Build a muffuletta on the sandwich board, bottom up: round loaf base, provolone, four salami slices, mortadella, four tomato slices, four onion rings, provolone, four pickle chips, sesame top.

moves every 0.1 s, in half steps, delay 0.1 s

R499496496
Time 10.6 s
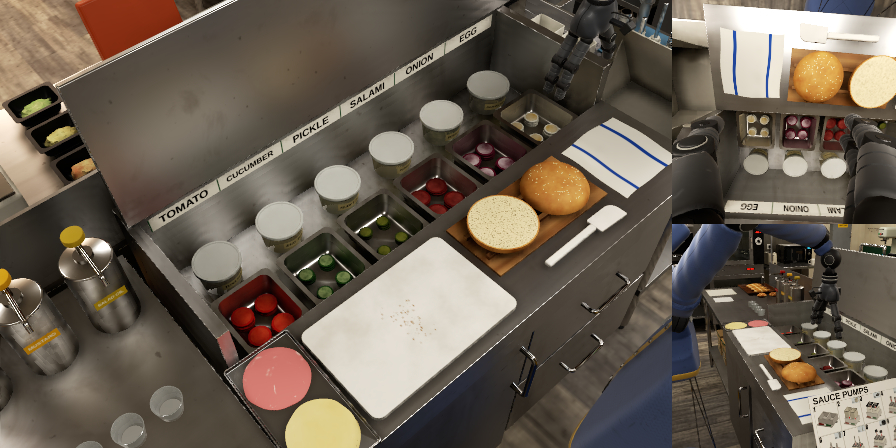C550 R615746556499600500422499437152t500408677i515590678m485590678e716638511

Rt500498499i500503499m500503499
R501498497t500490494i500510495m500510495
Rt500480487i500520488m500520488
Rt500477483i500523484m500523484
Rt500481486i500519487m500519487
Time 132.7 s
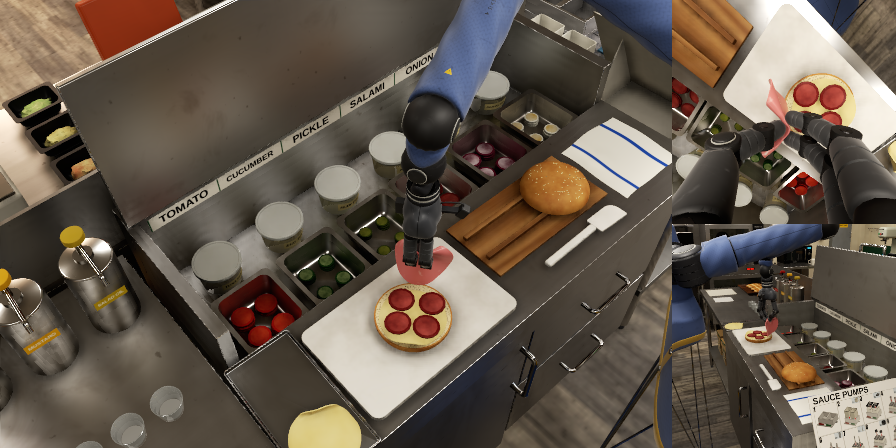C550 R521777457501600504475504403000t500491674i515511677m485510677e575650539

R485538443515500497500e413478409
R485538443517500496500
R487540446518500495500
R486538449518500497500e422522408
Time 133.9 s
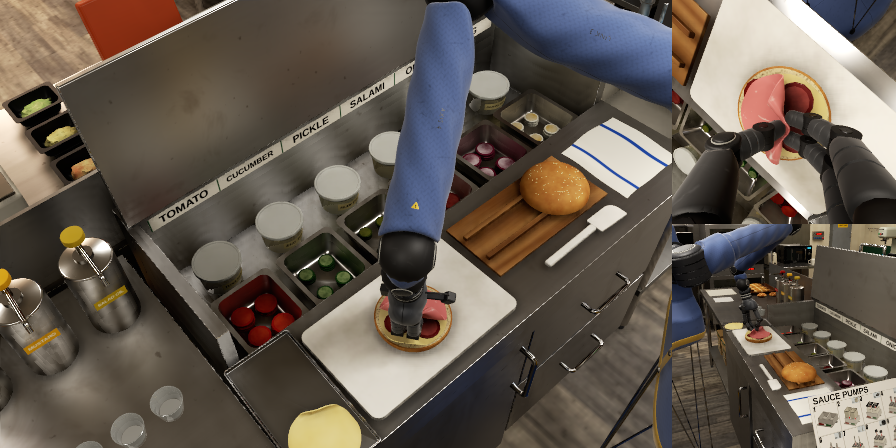C550 R515796435508596529476530408000t500491674i515510677m485510677e538649491

hold
hold
R499498496
hold
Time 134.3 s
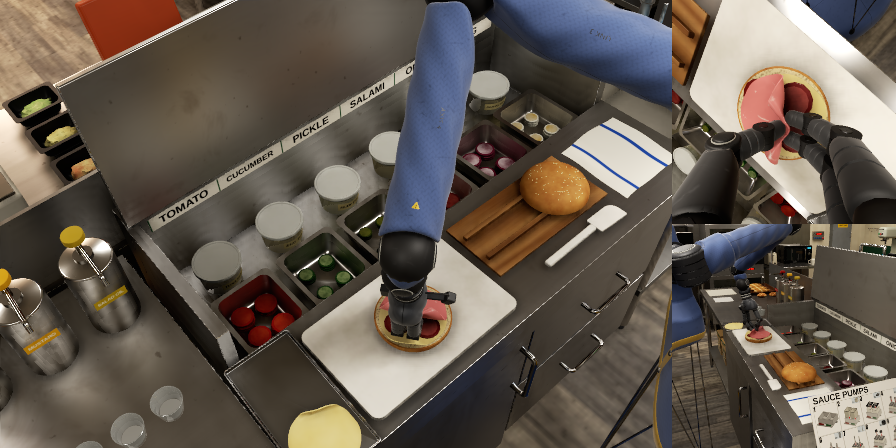C550 R515796434508596528476529408000t500491674i515510677m485510677e538649491

hold
hold
R501496494486500505500
R500496493474500508500t500501500i500498500m500498499
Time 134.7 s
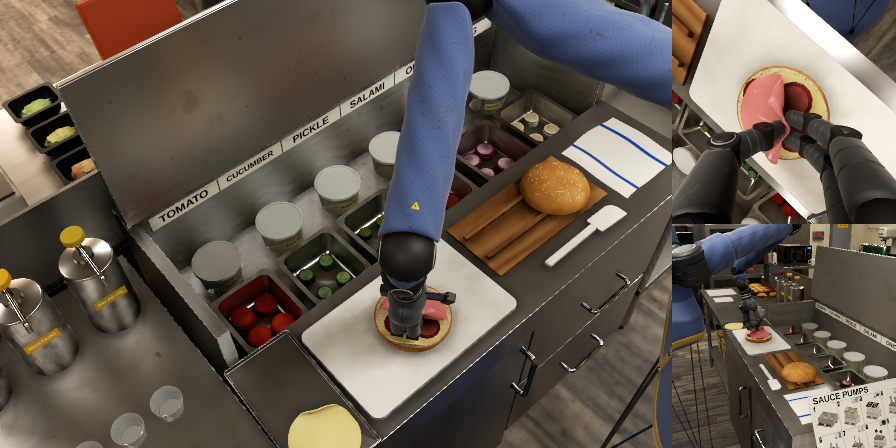C550 R515796434507596527476528407000t500491674i515510677m485510677e538649491

R501496494468500510500t500495501i500504500m500504500
R500496493465500509500t500492502i500505501m500506501
R499496488464500511500t500488502i500510501m500510501e571532609
R498498487464500511500t500492501i500507501e574538607
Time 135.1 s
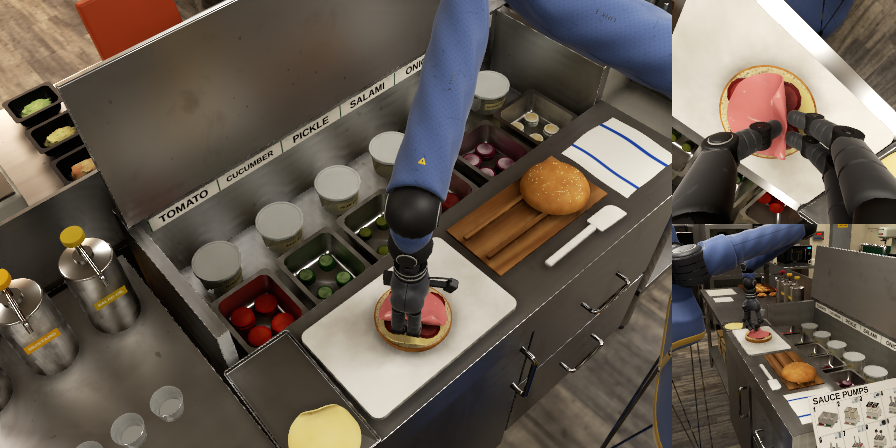C550 R514795432501600504474504403007t500485676i515514678m485514678e549652511

R499500484462500509500e577548605
R497500482464500511500e575554591
R496502481466500511500
R495500479470500509500
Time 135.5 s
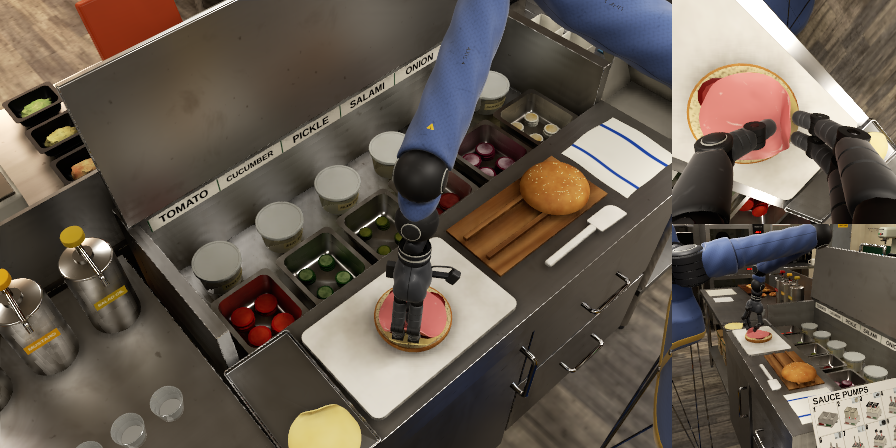C550 R513796428494597478475477406019t500478677i515520678m485520678e563661531

R494500477479500505500
R493500476488500504500
R495500475
R497500478497500502500
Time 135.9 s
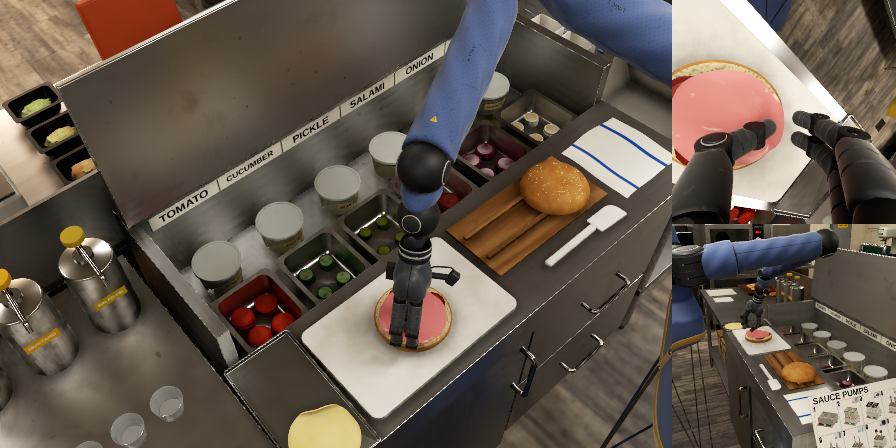C550 R512796424491593465476464410020t500478677i515520678m485521678e569669539

R498500487
R500500493
hold
R502496496
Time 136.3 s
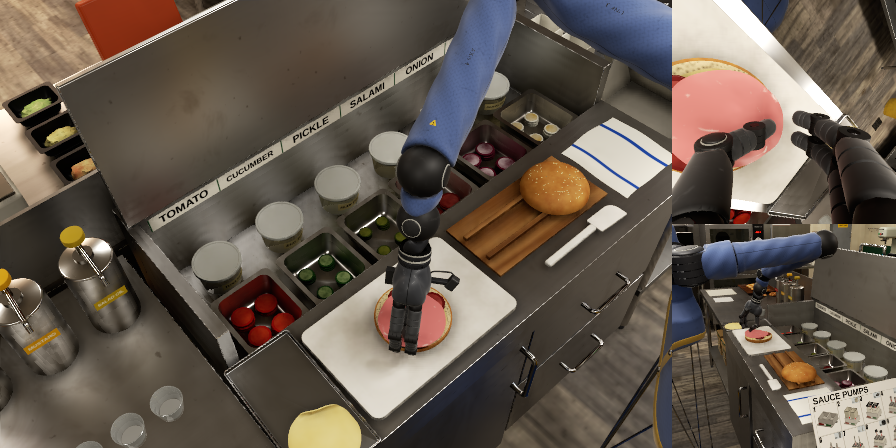C550 R511796422490593464477463410020t500478677i515520678m485521678e569670538

R502488496
R501478497t500501500
R502462499e508474502
R497454502500502500500t500498500i500503500m500502500e511466502
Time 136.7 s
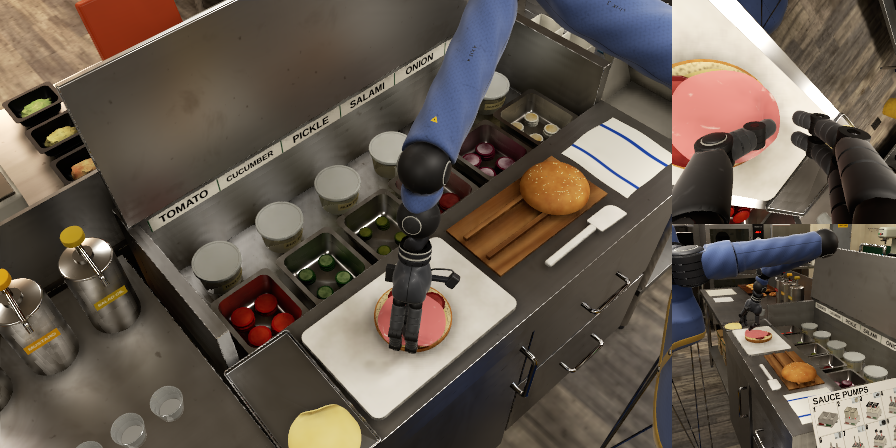C550 R511793422490593464477462410019t500478677i515520678m485521678e569669539

R470466513500516500500
R447488525497528499500t500496500i500503500m500503500
R431498531496534501500t500497500i500503500m500503500
R428498530497536502500t500497500i500503500m500503500e505514507
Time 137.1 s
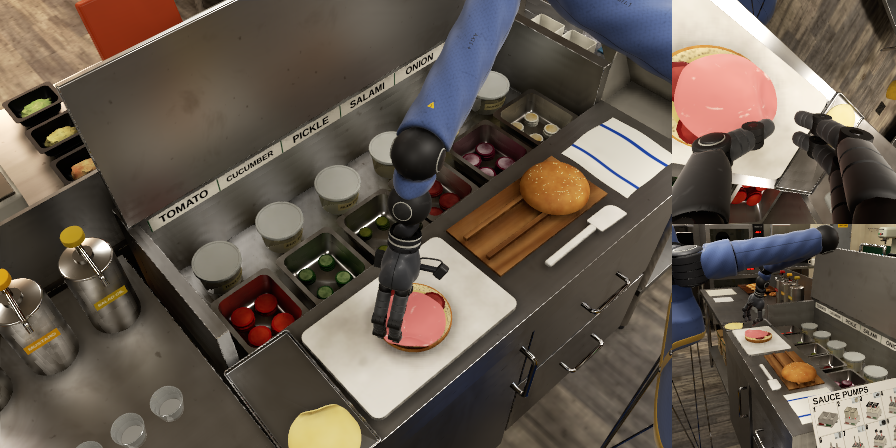C550 R503788426485592464464461415025t500475677i515523678m485523678e571665540

R430496529498536504500t500498500e502510503
R432496528498536504500e498514501
R432496528498536504500t500499500e494518499
R430496529498536504500e493514497
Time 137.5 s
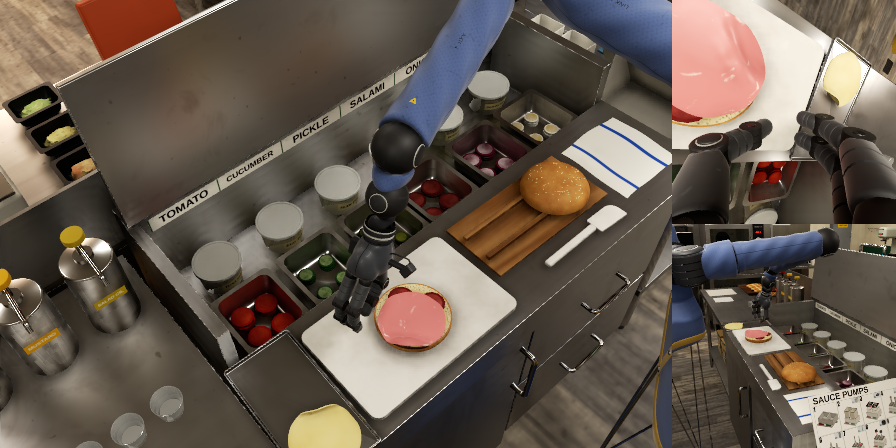C550 R487787432475591467443459429030t500473677i515526678m485525678e571668540

R431500531498536504500e491516494
R431498531499538506500
R432496528501538504500
R431498526501536504500e480512485
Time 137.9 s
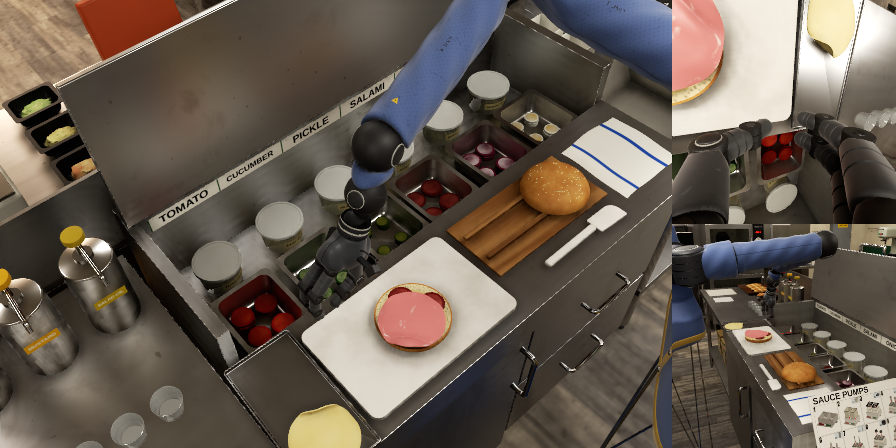C550 R471787439465590474427456448030t500473677i515526678m485525678e569671538

R429504527499536506500e474518479
R430512529499536506500e474522479
R432520528501536504500
R431530526501536504500
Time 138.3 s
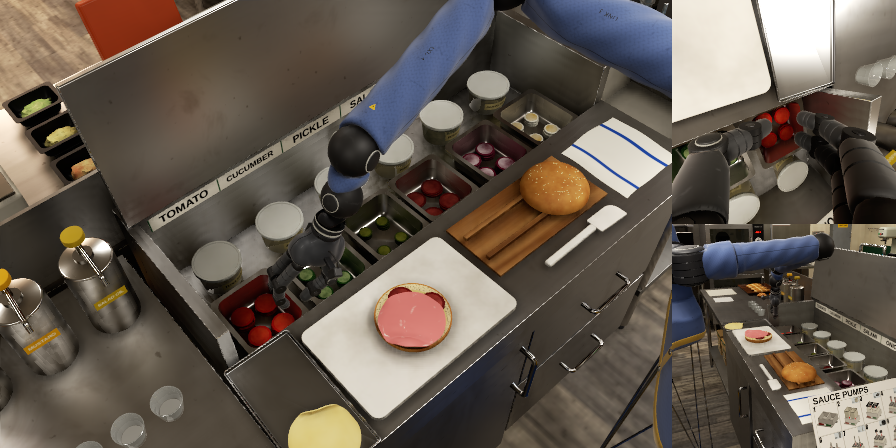C550 R455789446457589484416454470031t500473677i515526678m485525678e563673534

R429538527502536506500e466542468
R429546527502536506500e461544461
R435546526502534506500e458546461
R442544521502530506500e464544462
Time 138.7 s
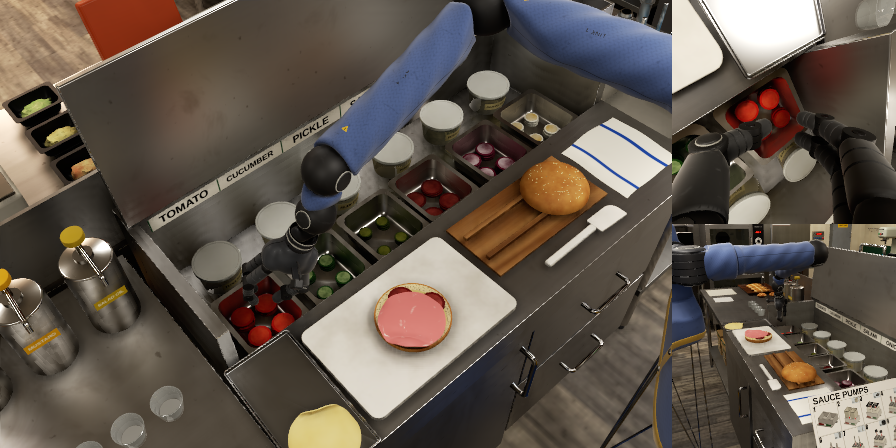C550 R439799453452588496413452493031t500473677i515526678m485525678e556681527

R455534516501524504500e471536469
R468520510502518503500
R485510503
R496498498501502502500
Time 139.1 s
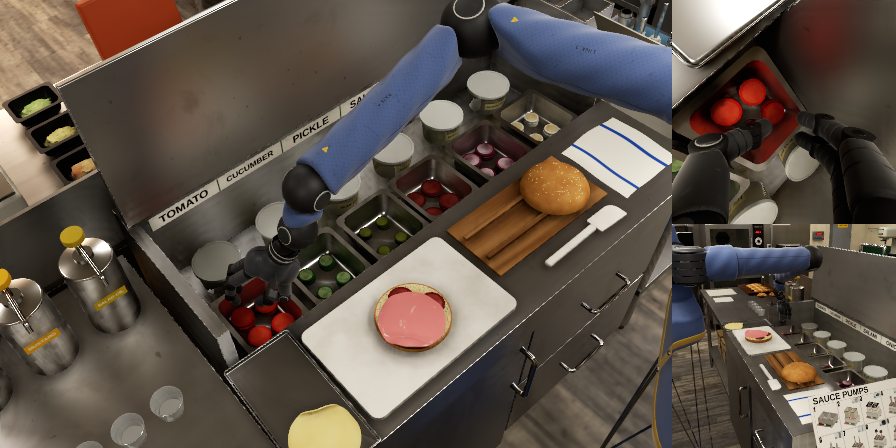C550 R430806456450587504413450507031t500473677i515526678m485525678e550688519

hold
hold
hold
R497512499499500496500t500499500i500501500m500501500
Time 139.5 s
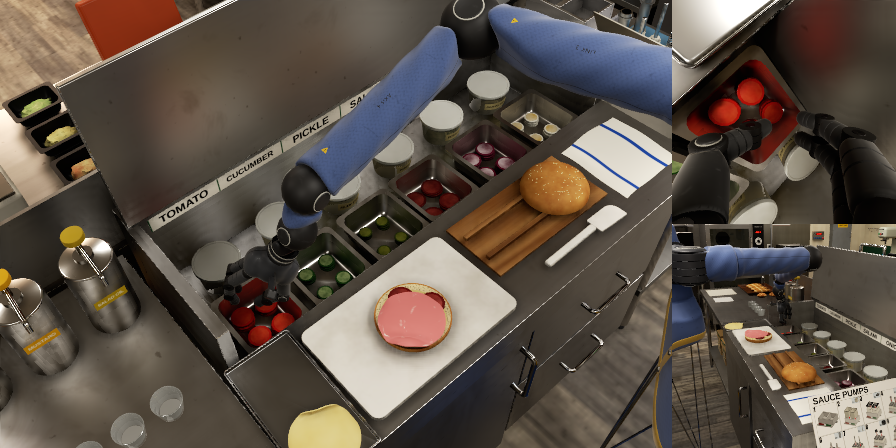C550 R430806456450587504414450507031t500473677i515526678m485525678e549688519

R492528503499500488500
R489542505499502484500
R487548506499502481500m500501500e470528457
R486550507499502481500e462532446
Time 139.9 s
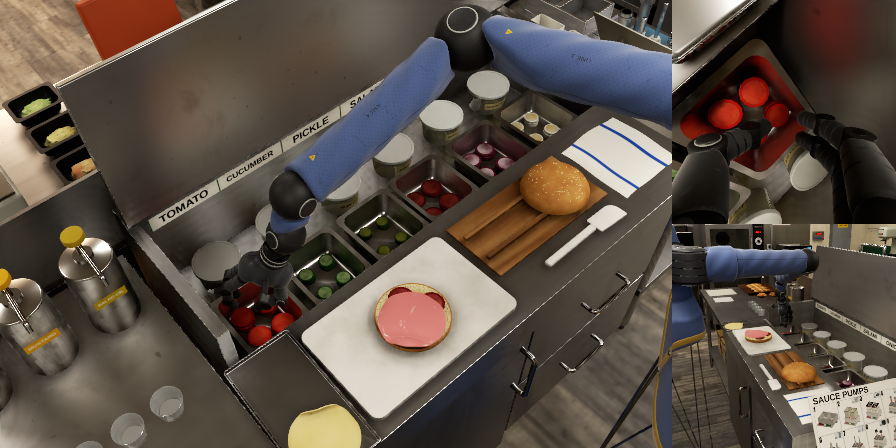C550 R428813458458591503409458508032t500472677i515527678m485526679e546692515

R486548507499502481500e468532447
R495546503499502488500e477532460
R497538499
R502536499
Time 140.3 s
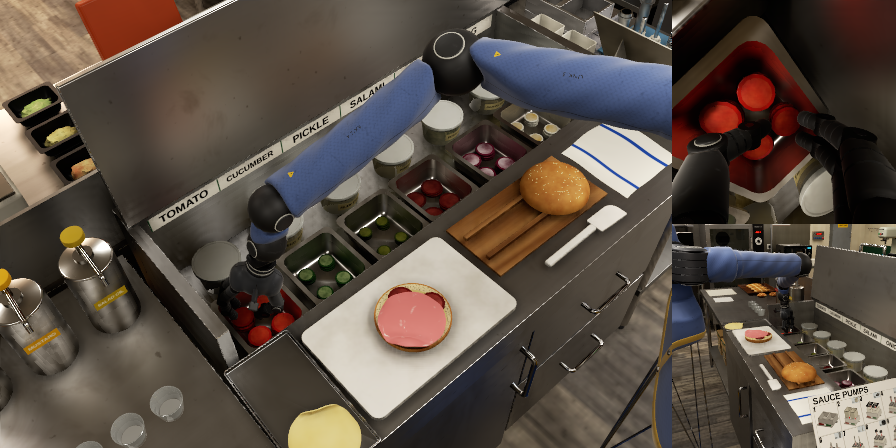C550 R426824459469595503406469509033t500472677i515527678m485527679e541697505

R502534496t500501499i500498499m500498499
R499518498501500504500t500501500i500499500
R497504499500500507500t500504500i500497500m500496500
R499500498502500510500t500502500i500499500m500499500
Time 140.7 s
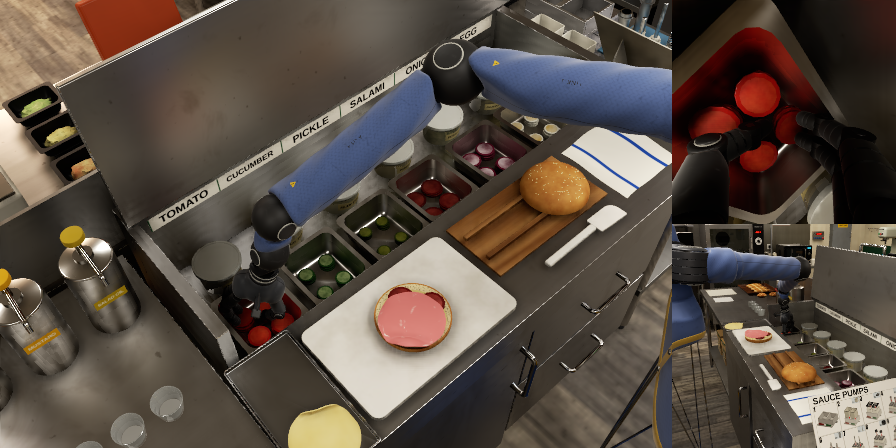C550 R425830459467594503406467509030t500473676i515525678m485525678e540702504

R500500500502500513500t500502500i500499500m500498500
R503500501501500516500t500502500i500498500m500498500
R503498501503500515500
R503492498501500502500m500498500
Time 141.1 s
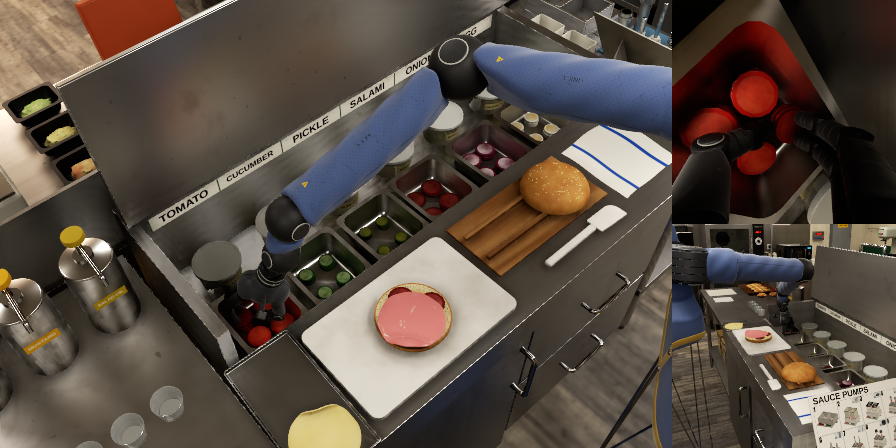C550 R425831460458590504410457509024t500476676i515523678m485523678e544704509

R502488499499500491500t500503500i500497500m500497500e485492481
R494490499499500491500t500505500i500495500m500495500
R492496498501500497500t500501500i500499500m500499500
R494496499502500513500t500502500i500498500m500498500
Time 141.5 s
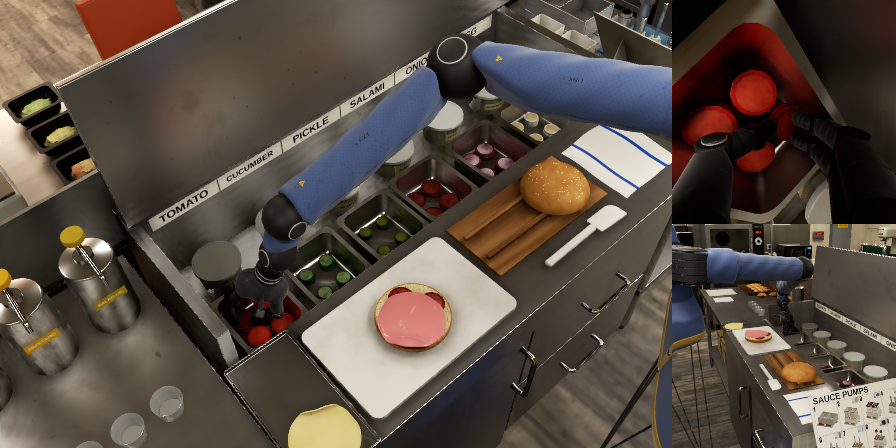C550 R424830460461592504409460509017t500480677i515519678m485519678e543702508

R499494498503498529500t500502500i500498500m500498500
R503492501503500537500t500503499
R503490498505500538500t500502499e533516540
R502488496505500538500t500502499
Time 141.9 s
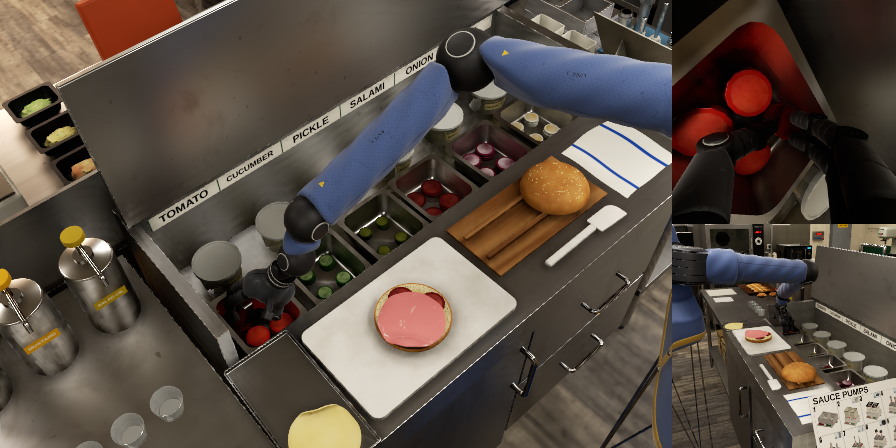C550 R423828460443582506419443508014t500481676i515517678m485517678e548704515

R499486496503500537500m500499500
R499486496503498532500i500499500
R499484498503498529500e515512514
R497484499504500527500t500501500
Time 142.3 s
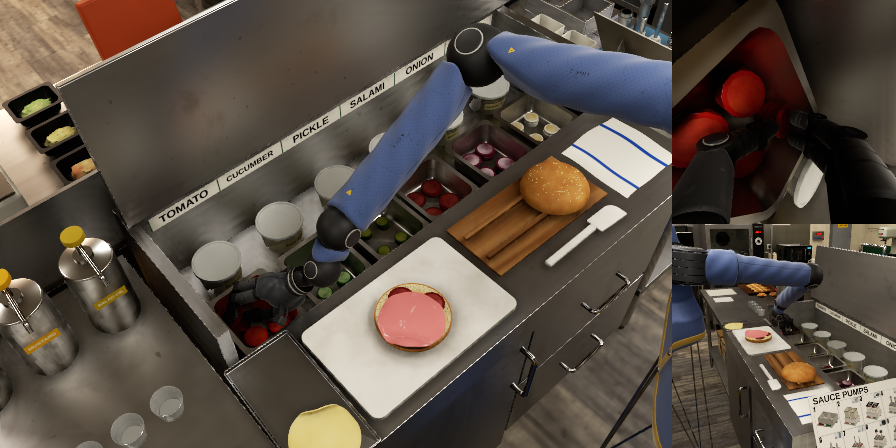C550 R423825460424565508435424506012t500482676i515516678m485517678e554707522

R494484499504500524500t500500501i500501500m500501500
R490486500502500520500
R487486499501498516500t500499501
R487490499502498510500
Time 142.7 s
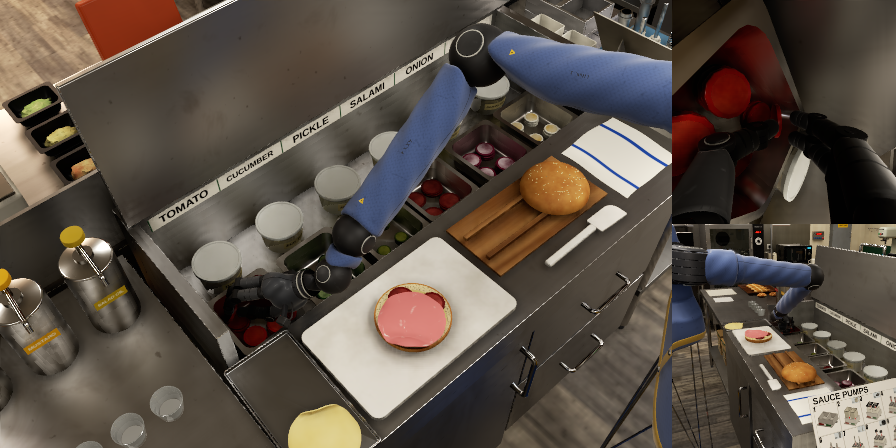C550 R421822460415552509448415505013t500482676i515517678m485517678e555708523

R486490497500500507500
R487494499
R490496500e489502488
R492500498501500494500
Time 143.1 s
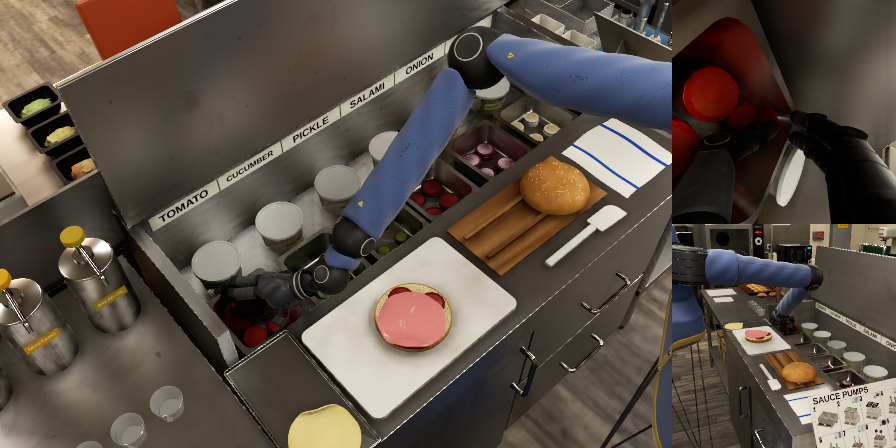C550 R418821461413549509452413505013t500481677i515517678m485517678e554709522

R496504498500500490500
hold
R502498499
R501496497499500498500
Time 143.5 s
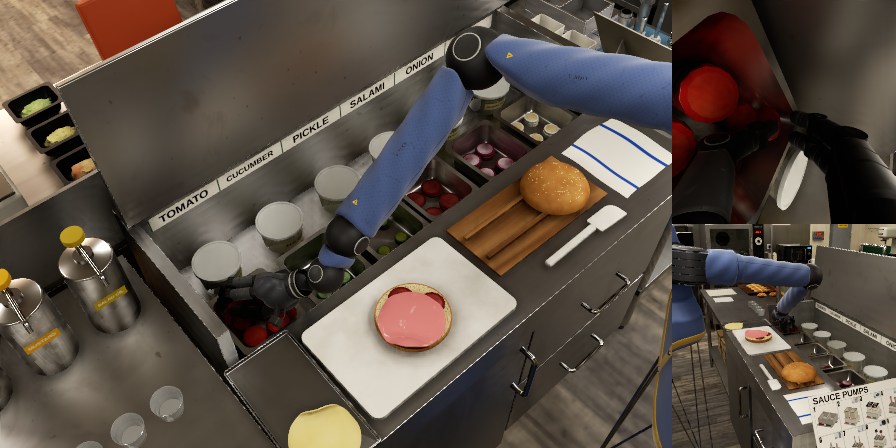C550 R417822461415552509448415505013t500481677i515517678m485517678e553708521

hold
hold
R502508499499500484500
R500518500497500468500t500501500e487500485
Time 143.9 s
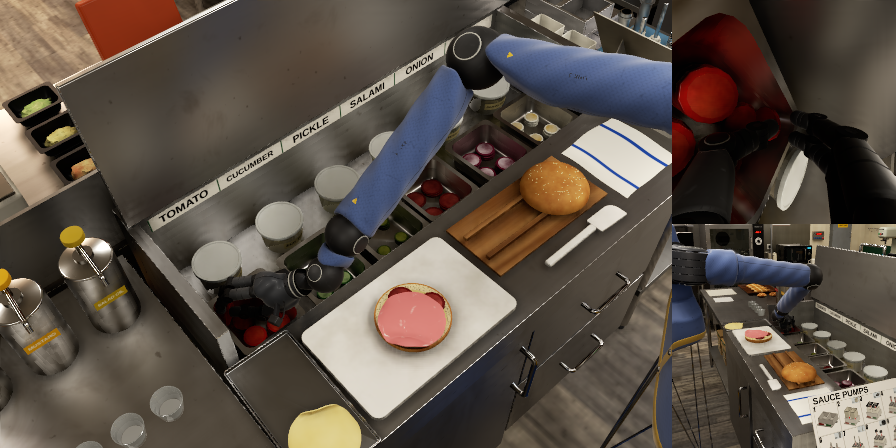C550 R417822461416554508446416506013t500481677i515517678m485517678e553708521

R497520499497500463500t500503499i500499499m500498499e476496473
R498518497497500463500i500499500e472496466
R499510496497500475500i500499500m500499500e479500473
hold
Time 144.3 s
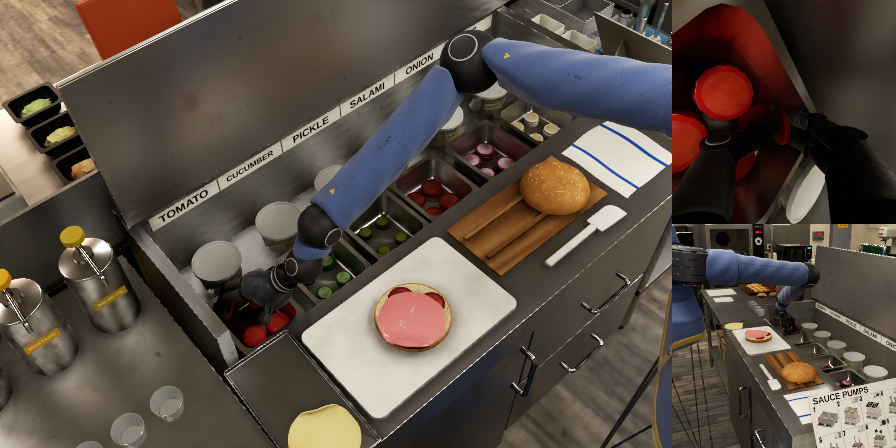C550 R417827461432573506427432507010t500484676i515516677m485516677e550707517

R502498499
Rm500499500
Rt500502501i500498501m500498501
Rt500503501i500496501m500496501
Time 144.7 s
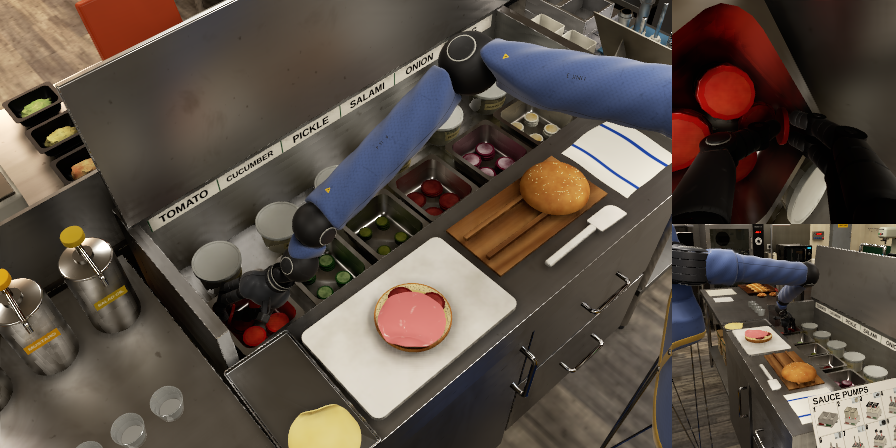C550 R417828461434575506426434507009t500484676i515516678m485516678e549707516

Rt500504500i500496500m500495500
Rt500499500i500499500m500494500
Rt500501499i500498499m500498499
Rt500504499i500497499
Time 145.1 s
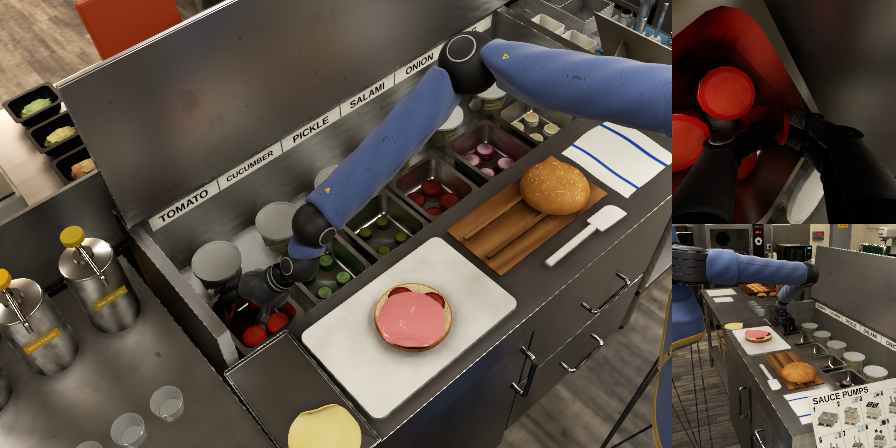C550 R417828461434575506425434507005t500485677i515514679m485511679e549707516

hold
hold
R506494498t500503499m500498499
R510490498
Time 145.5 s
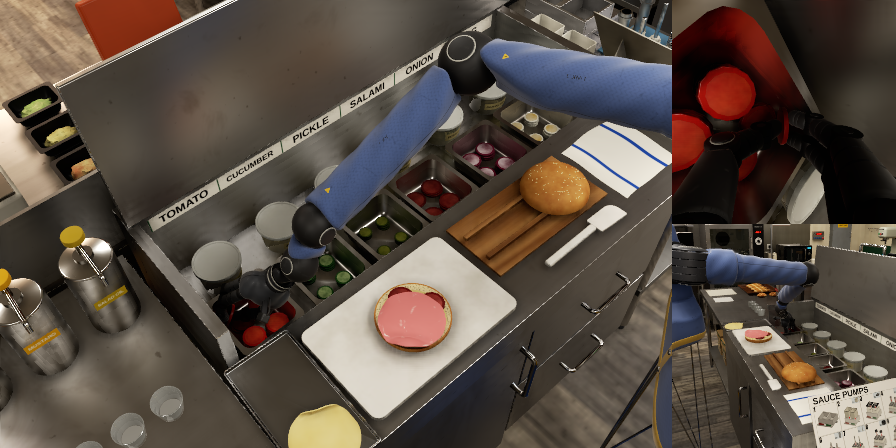C550 R417828461434575506425434507004t500486677i515513678m485513678e549707516

R512478496
R510468498
R508474497
R502488496
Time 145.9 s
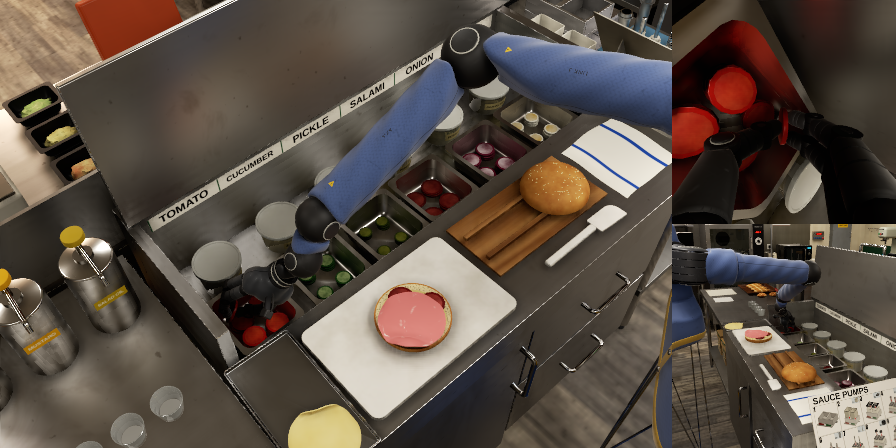C550 R419823461434575506426434507004t500486677i515513678m485512678e550705519

hold
hold
R505456497501496502500e505474511
R511414495499492503500e514444527
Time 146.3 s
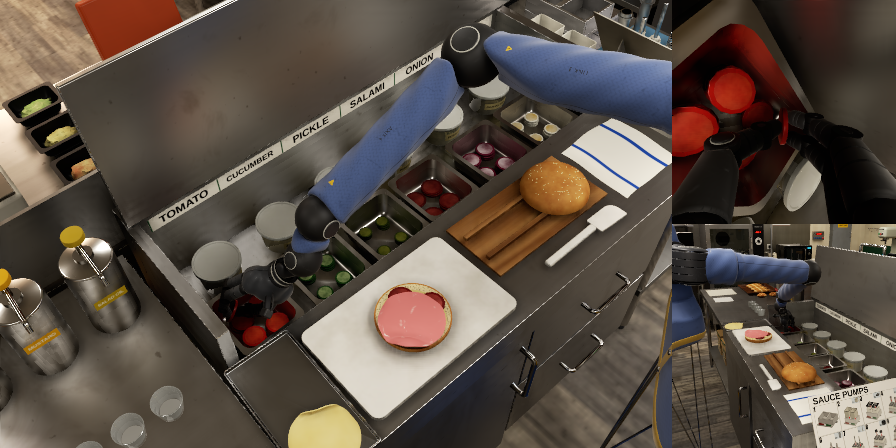C550 R419822460434575506425434507004t500486677i515513678m485512678e551704519

R515394494499492503500e520438532
R518398495501490502500e522444528
R519398492499490503500e524444532
R528408491499488503500e531450534
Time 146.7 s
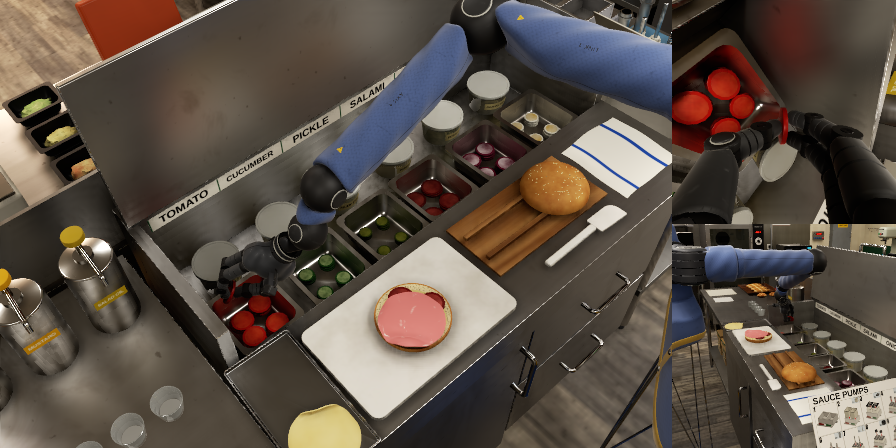C550 R422800460432573502427432502004t500486677i515513678m485512678e555691526

R547418484501484504500e544454543
R568432479501480504500e554462550
R588456476501478504500e562476554
R600480472498476504500e566494557
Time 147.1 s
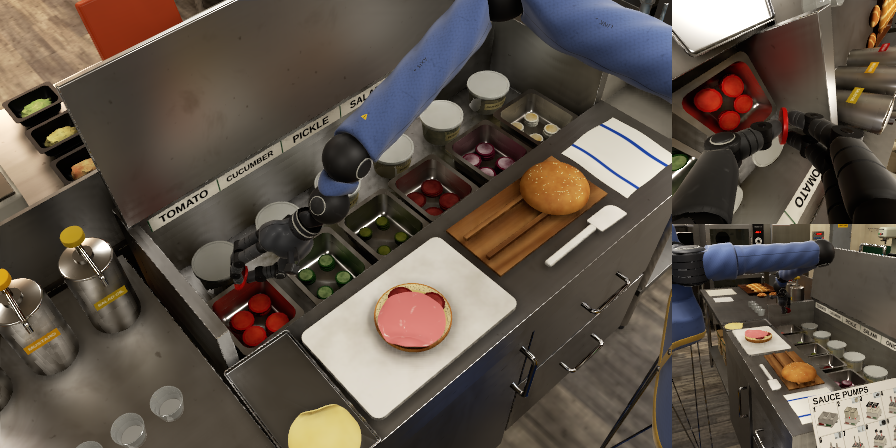C550 R434784457430571493430429492004t500486677i515513678m485512678e564680535

R602490468498476504500e569500554
R605500469498476504500e567510551
R604500467498476504500e571516550
R607502468498476504500e572516548
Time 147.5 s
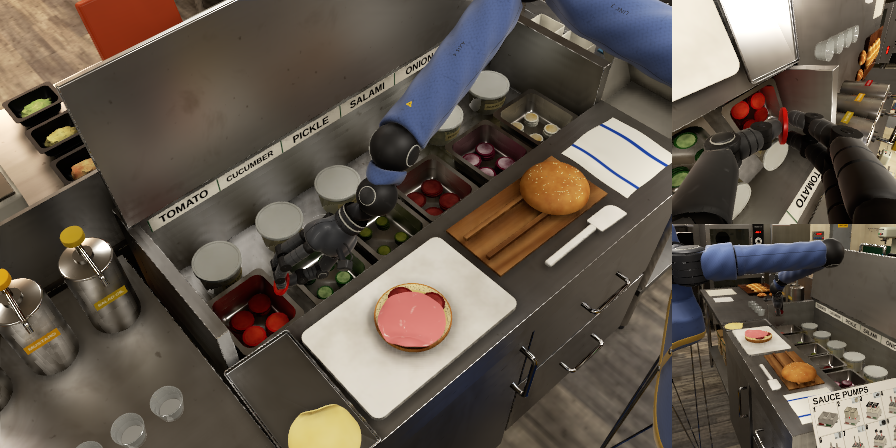C550 R457783451429568481435427481004t500486677i515513678m485512678e578678546

R605502469498476504500e572518545
R605502469498474504500e573520542
R605500469495474503500e573518539
R605500469495476503500e575522538
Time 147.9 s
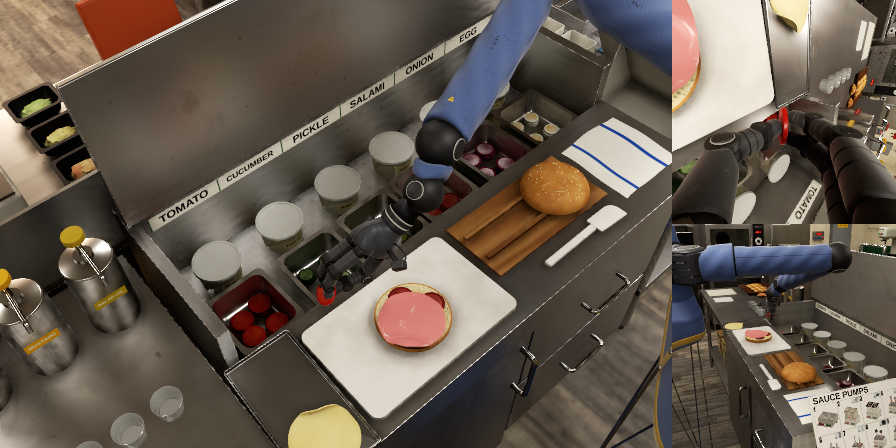C550 R479783445432566468441425471004t500486677i515513678m485512678e592681556

R604498467498476504500
R605502469498476504500e573522532
R604502467495476503500e575520531
R602502468495476503500e575520528
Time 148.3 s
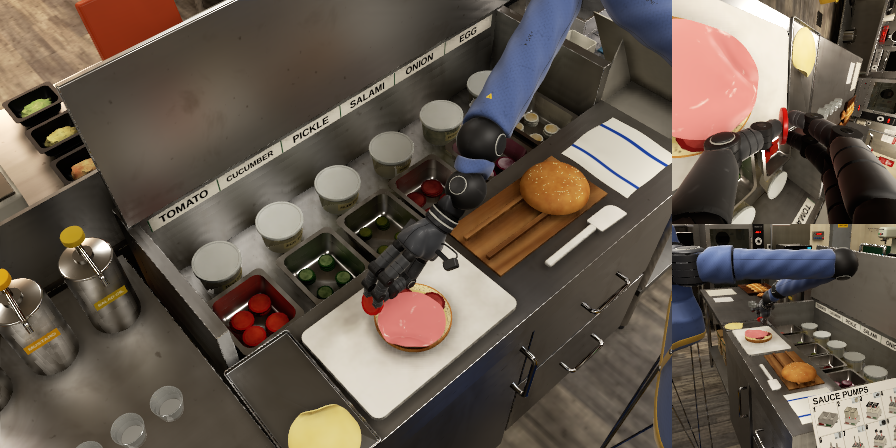C550 R502783439436563455449422463004t500486677i515513678m485512678e607685563

R596508470497476502500e569522523
R586518472497478502500
R555534481
R522548492497494499500e510530500
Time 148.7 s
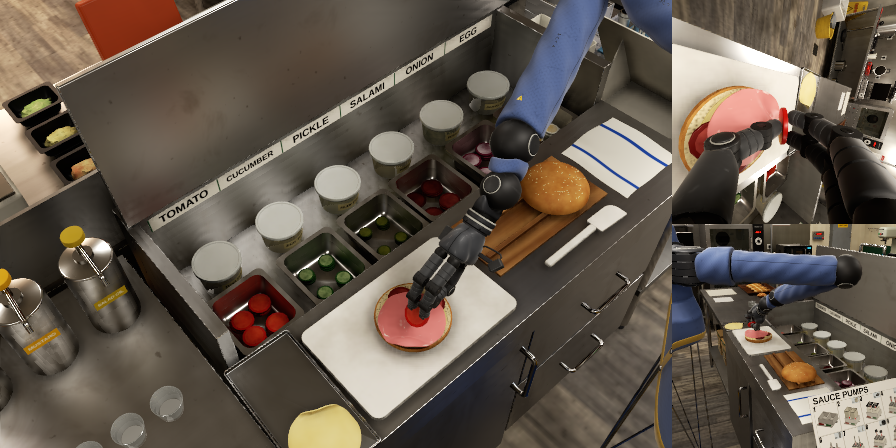C550 R522786433443560444457420457004t500486677i515513678m485512678e621689568

R505544497e500520500
R501530497e503518501
R502514496
hold
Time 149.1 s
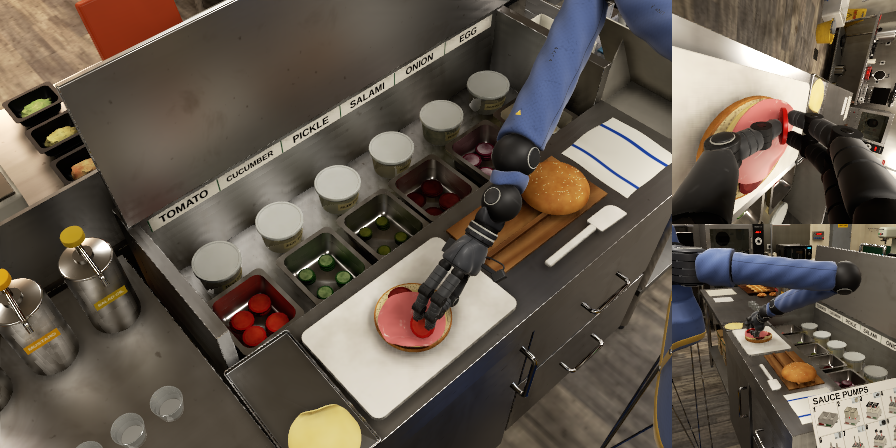C550 R523795433444560443458420457004t500486677i515513678m485512678e621695568

hold
hold
hold
R498494497m500499500
R497490495t500501500i500499500
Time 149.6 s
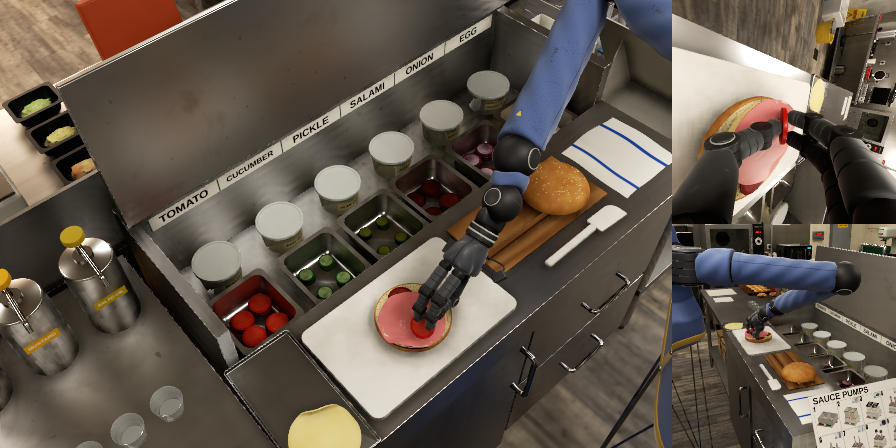C550 R523795433444560443458420457004t500486677i515513678m485512678e621696568

R498490494t500499500i500501500m500501500
R499492496t500498500i500502500m500502500
R504494499t500497500i500503500m500503500
R511496505t500496500i500504500m500504500
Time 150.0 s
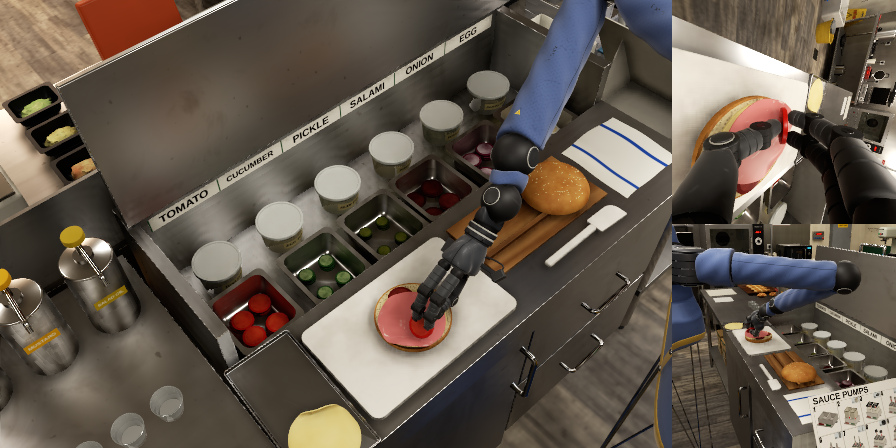C550 R523793433444560443458420457006t500485677i515514678m485513678e620695568

R517496510t500495500i500504500m500504500
R520496515
R521492517t500499500
R520486515
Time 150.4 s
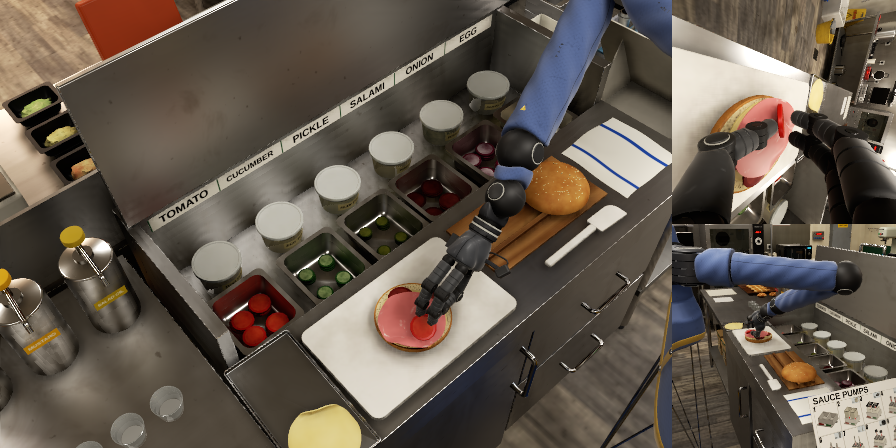C550 R526793435444560443458420457016t500480677i515518678m485518678e626695569

R515472511
R505462511502498499500t500497500i500503500m500503500e523466506
R472468512507488495500t500494500i500506500m500506500
R435484516512476489500t500498500i500502500m500503500
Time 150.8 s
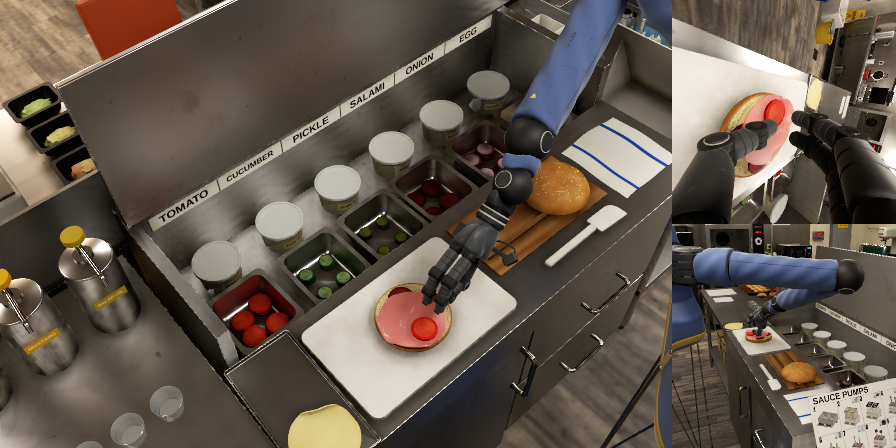C550 R529788439444560443458420457017t500479677i515519678m485519678e632691571

R418492518515472487500t500492500i500508500m500509500e411438477
R416492519517472486500t500497500i500503500m500503500e403436469
R419492520518472487500t500491499i500509499m500509499e402438463
R420492519518472490500t500498499i500502499m500502499e403446458
